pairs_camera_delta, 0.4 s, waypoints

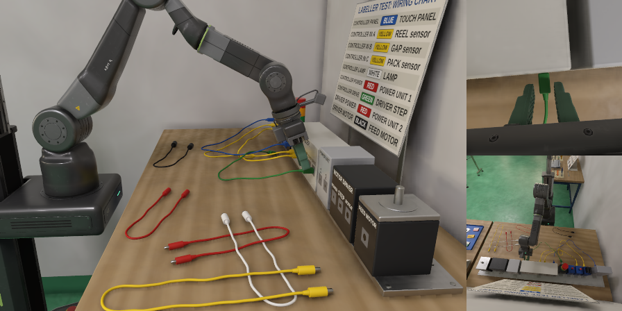R 179 18 962, 36 88 31, 6 31 -95, 25. Base. Camera 1242, -1 -95 -30

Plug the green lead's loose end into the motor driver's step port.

position x=-16 y=-54 z=+43 rotation rx=+0.0 ry=-5.6 rz=-1.7 grip=+5
